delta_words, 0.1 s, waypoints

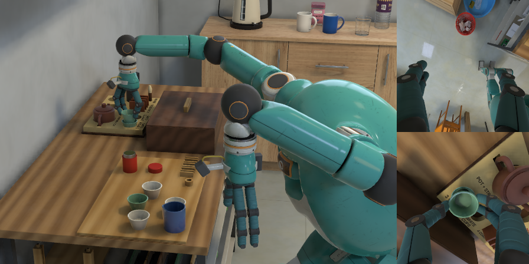R -233 801 2039, 0 100 1, -73 -1 68, 45, tips 0 -31 145, 12 31 146, -12 32 146. L 77 633 1056, 0 100 0, -21 0 98, 126, tips 0 75 145, 12 -74 147, -12 -74 147. Base. Camera 876, 0 39 92, 100 0 0

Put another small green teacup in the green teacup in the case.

R down 10 tipaway 0 close 14t500510498i500492498m500491498 L right 0 B500500500
